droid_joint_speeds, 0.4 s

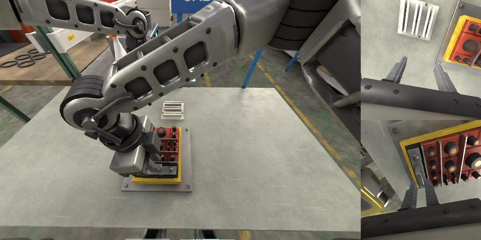R joints 111 -11 -103 104 -68 82 19, 249 66 103, 0 -24 -97, 100 -1 0, 18. L joints 116 21 -123 80 -61 73 -43, 511 121 134, 0 0 -100, -100 1 0, 60. Torso joints 410. Base. Head 0 49. Camera 118 0 420, 66 0 -75, 0 -100 0

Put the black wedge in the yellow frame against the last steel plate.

[0.10, 0.71, 0.02, 0.67, -0.10, -0.10, -0.02, 0.48, 0.00, 0.00, 0.00, 0.00, 0.00, 0.00, 0.00, 0.45, 0.000, 0.000, 0.000, 0.000, 0.00, 0.00]
